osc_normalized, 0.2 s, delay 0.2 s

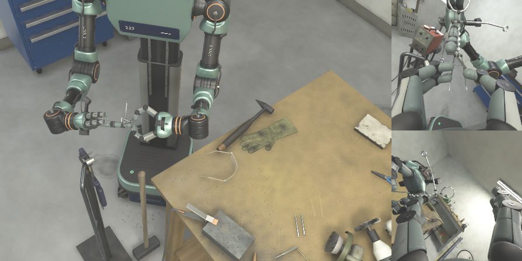R 543 -27 375, 10 93 34, 49 -35 80, 126, tips 0 -75 145, 12 74 147, -12 74 147. L 478 9 289, 0 -98 -18, -87 -9 49, 16, tips 0 19 130, 12 -13 131, -12 -15 130. Camera 1301 254 1428, -59 -2 -81, -13 99 8

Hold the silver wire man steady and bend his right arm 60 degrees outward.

[0.002, 0.014, -0.037, 0.000, 0.000, 0.000, -1.00, 0.000, 0.000, 0.000, 0.000, 0.000, 0.000, 0.000, 0.000, 0.000, 0.000, 0.000, 0.000, 0.000, 0.000, 0.000, 0.98, 0.000, 0.000, 0.000, 0.000, 0.000, 0.000, 0.000, 0.000, 0.000]
